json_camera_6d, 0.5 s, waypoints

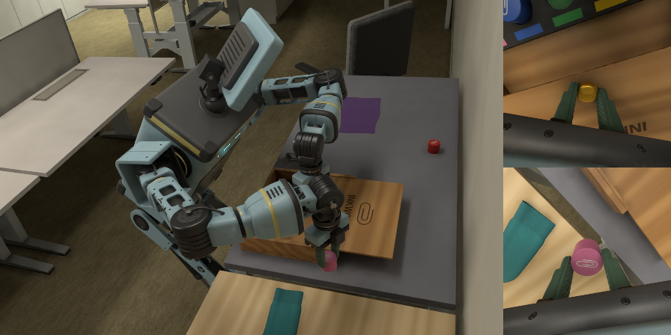R 196 230 1194, 13 80 58, 76 -46 47, 41. L 188 103 1435, 13 81 58, 76 -45 46, 27. Base. Camera 1017, -13 -81 -57
{"right": {"position": [0.196, 0.230, 1.194], "rotation": [-0.640, -0.378, 0.670, 0.758, -0.458, 0.465], "gripper": 0.041}, "left": {"position": [0.188, 0.103, 1.435], "rotation": [-0.633, -0.384, 0.672, 0.764, -0.452, 0.461], "gripper": 0.027}, "base": [0.000, 0.000, 0.000]}

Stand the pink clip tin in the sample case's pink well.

{"right": {"position": [0.178, 0.238, 1.187], "rotation": [-0.641, -0.381, 0.667, 0.758, -0.455, 0.468], "gripper": 0.028}, "left": {"position": [0.274, 0.113, 1.402], "rotation": [-0.638, -0.374, 0.673, 0.758, -0.458, 0.464], "gripper": 0.016}, "base": [0.000, 0.000, 0.000]}
